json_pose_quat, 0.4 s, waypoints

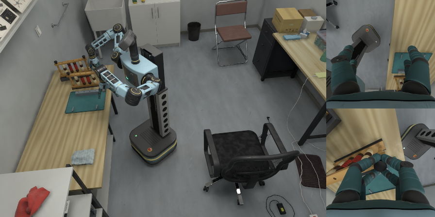R 186 -514 966, 0 0 -100, -54 84 0, 0, tips 20 -6 130, 19 7 130, -19 8 130, -19 -8 130. L 349 37 1126, 0 0 -100, 81 -59 0, 112, tips 19 66 131, 19 -66 131, -19 -66 131, -19 66 131. Base. Camera 784 1250 2262, -41 -54 -74, -76 65 -5
{"right": {"position": [0.186, -0.514, 0.966], "rotation": [0.001, -0.281, 0.960, 0.001], "gripper": 0.000, "thumb": [0.020, -0.006, 0.130], "index": [0.019, 0.007, 0.130], "middle": [-0.019, 0.008, 0.130], "ring": [-0.019, -0.008, 0.130]}, "left": {"position": [0.349, 0.037, 1.126], "rotation": [0.001, 0.891, 0.454, 0.000], "gripper": 0.112, "thumb": [0.019, 0.066, 0.131], "index": [0.019, -0.066, 0.131], "middle": [-0.019, -0.066, 0.131], "ring": [-0.019, 0.066, 0.131]}, "base": [0.000, 0.000, 0.000]}

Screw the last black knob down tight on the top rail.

{"right": {"position": [0.186, -0.514, 0.967], "rotation": [0.001, 0.219, 0.976, 0.001], "thumb": [0.019, 0.002, 0.127], "index": [0.019, -0.008, 0.123], "middle": [-0.019, -0.007, 0.123], "ring": [-0.019, 0.006, 0.123]}, "left": {"position": [0.349, 0.037, 1.127], "rotation": [0.001, 0.891, 0.453, -0.003]}, "base": [0.000, 0.000, -0.001]}
